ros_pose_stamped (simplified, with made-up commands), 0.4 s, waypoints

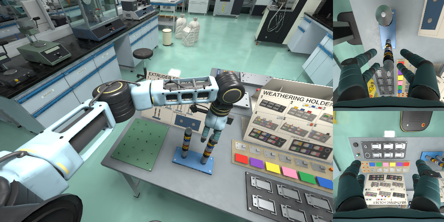R 359 -427 432, 0 0 -100, 0 100 0, 112, tips 19 -66 131, 19 66 131, -19 66 131, -19 -66 131. L 467 -36 243, 0 0 -100, 100 -8 0, 48, tips 19 32 131, 19 -32 131, -19 -28 132, -19 28 132. Base. Head 19 46. Camera 130 24 685, 66 23 -72, 32 -95 0
right_pose: {position: {x: 0.3593, y: -0.4270, z: 0.4322}, orientation: {x: 0.000, y: -1.000, z: -0.001, w: 0.001}}
right_gripper: {position: 0.1117}
right_thumb: {thumb_x: 0.0186, thumb_y: -0.0659, thumb_z: 0.1312}
right_index: {index_x: 0.0186, index_y: 0.0657, index_z: 0.1312}
right_middle: {middle_x: -0.0186, middle_y: 0.0657, middle_z: 0.1312}
right_ring: {ring_x: -0.0186, ring_y: -0.0657, ring_z: 0.1312}
left_pose: {position: {x: 0.4673, y: -0.0360, z: 0.2432}, orientation: {x: 0.735, y: 0.678, z: 0.001, w: 0.003}}
left_gripper: {position: 0.0482}
left_thumb: {thumb_x: 0.0186, thumb_y: 0.0323, thumb_z: 0.1314}
left_index: {index_x: 0.0186, index_y: -0.0321, index_z: 0.1310}
left_middle: {middle_x: -0.0186, middle_y: -0.0282, middle_z: 0.1321}
left_ring: {ring_x: -0.0186, ring_y: 0.0280, ring_z: 0.1322}
base: {forward: 0.0000, left: 0.0000, turn_left: 0.000}
head: {pan: 0.329, tilt: 0.801}

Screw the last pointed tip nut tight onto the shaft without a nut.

right_pose: {position: {x: 0.3592, y: -0.4272, z: 0.4321}, orientation: {x: 0.000, y: -1.000, z: -0.001, w: 0.001}}
left_pose: {position: {x: 0.4509, y: -0.0438, z: 0.2434}, orientation: {x: 0.295, y: 0.956, z: -0.001, w: 0.000}}
left_gripper: {position: 0.0452}
left_thumb: {thumb_x: 0.0186, thumb_y: 0.0308, thumb_z: 0.1314}
left_index: {index_x: 0.0186, index_y: -0.0304, index_z: 0.1310}
left_middle: {middle_x: -0.0186, middle_y: -0.0320, middle_z: 0.1317}
left_ring: {ring_x: -0.0186, ring_y: 0.0320, ring_z: 0.1318}
